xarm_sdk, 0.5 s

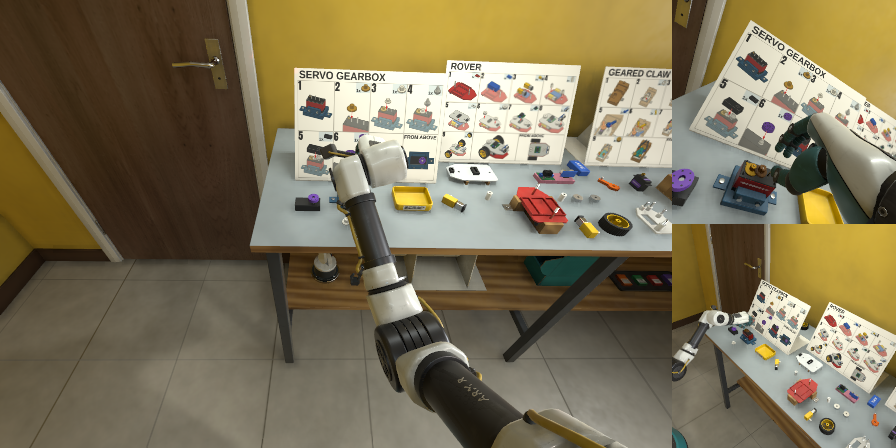R 698 -347 918, 43 -5 -90, 80 -45 40, 18, tips 15 30 124, 24 63 125, 6 64 126, -10 40 66, -22 40 59. Base. Head -22 38. Camera 129 -36 1353, 65 -29 -70, -37 -93 4
arm.set_servo_cartesian([698.3, -346.6, 917.8, 155.8, -8.7, 64.3])
arm.set_gripper_position(164)
arm.move_thumb(15.1, 30.1, 124.0)
arm.move_index(23.6, 63.5, 125.0)
arm.move_middle(6.0, 63.8, 125.8)
arm.move_ring(-9.7, 40.1, 65.7)
arm.move_little(-21.7, 39.6, 59.3)
base.move(0.0, 0.0, 0.0)
head.move(-22.1, 38.1)

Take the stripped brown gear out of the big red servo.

arm.set_servo_cartesian([704.5, -345.3, 909.9, 163.2, -5.3, 62.9])
arm.move_thumb(15.3, 29.9, 124.0)
arm.move_index(23.6, 63.7, 125.0)
arm.move_middle(5.9, 63.7, 125.8)
arm.move_ring(-9.8, 40.1, 65.3)
arm.move_little(-21.4, 39.6, 58.6)
